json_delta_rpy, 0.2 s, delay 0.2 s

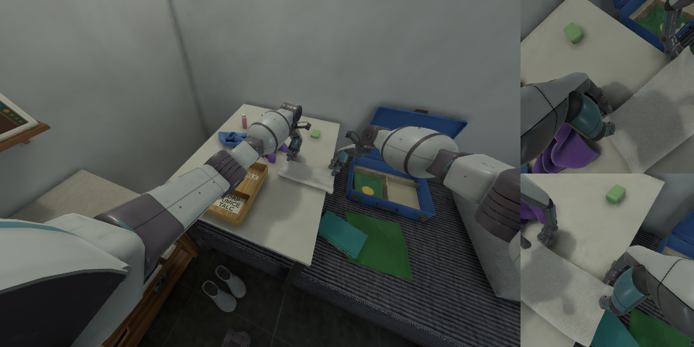R 863 -94 35, -49 25 -83, 87 16 -46, 23, tips 21 36 153, 30 80 154, 6 80 155. L 880 134 37, -48 4 -88, -85 23 47, 22, tips 21 -37 153, 30 -79 155, 6 -80 154. Base. Head 22 49. Camera 173 29 690, 61 25 -75, 37 -93 0

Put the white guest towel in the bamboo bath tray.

{"right": {"position": {"x": 5.3, "y": -3.4, "z": 9.7}, "rotation": {"roll": 0.2, "pitch": -0.3, "yaw": 0.1}}, "left": {"position": {"x": 4.9, "y": 0.8, "z": 9.1}, "rotation": {"roll": 0.1, "pitch": -0.3, "yaw": 0.0}}}
